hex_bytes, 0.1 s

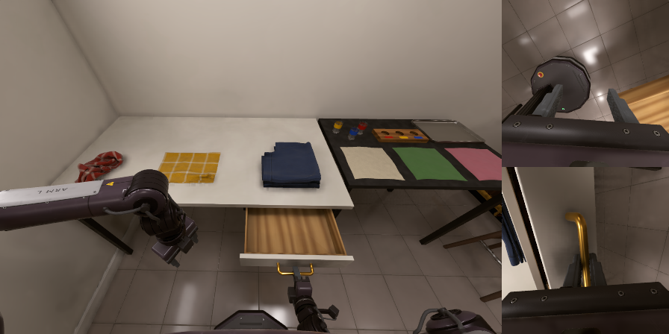R 173 783 191, 1 52 85, 0 85 -52, 12. L -200 576 198, 0 100 0, 50 1 87, 70. Base. Head 0 46. Camera 1497, 0 72 69, 100 0 0

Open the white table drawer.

8008327B1800800800FED8008008008008008005D6800800800800800
